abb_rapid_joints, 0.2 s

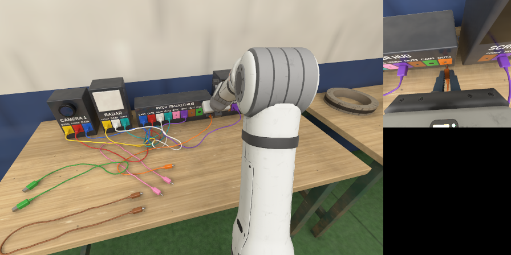R joints 11 21 104 27 18 -37, 692 -95 58, 63 2 -78, 4 -100 0, 12. Torso joints 335. Base. Head -12 38. Camera 8 133 530, 77 -16 -61, -20 -98 0
MoveAbsJ [11.5,20.9,104.5,27.4,18.4,-36.9], vmax, fine, tool0;
g_MoveTo 11.7;
Set_torso [335.0];
Set_base [0.0,0.0,0.0];
Set_head [-11.6,37.7];

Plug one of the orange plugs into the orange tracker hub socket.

MoveAbsJ [11.3,21.4,103.3,26.2,19.7,-35.8], vmax, fine, tool0;
g_MoveTo 0.0;
Set_base [0.2,0.0,0.0];
Set_head [-11.5,37.8];
